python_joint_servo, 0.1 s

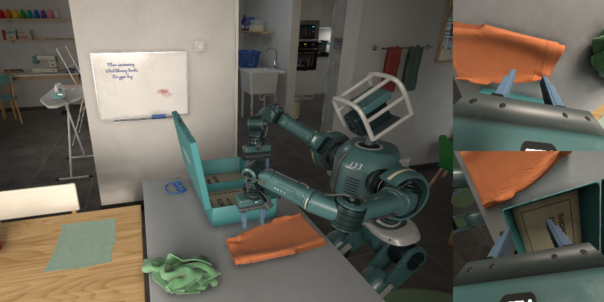R joints 125 46 -105 105 -59 86 -32, 421 -162 974, 1 17 -98, 100 -2 1, 70. L joints 98 23 -86 75 102 -96 -36, 523 82 907, -6 -12 -99, 100 0 -6, 52. Torso joints 246. Base. Camera 861 990 1550, -24 -90 -36, -97 26 0
right.servo_j([2.178, 0.803, -1.830, 1.834, -1.038, 1.496, -0.557])
right.gripper.move(0.070)
left.servo_j([1.713, 0.394, -1.498, 1.301, 1.788, -1.671, -0.630])
left.gripper.move(0.052)
torso.move(0.246)
base.move(0.000, 0.000, 0.000)

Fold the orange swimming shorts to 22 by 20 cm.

left.servo_j([1.650, 0.277, -1.509, 1.033, 1.776, -1.674, -0.780])
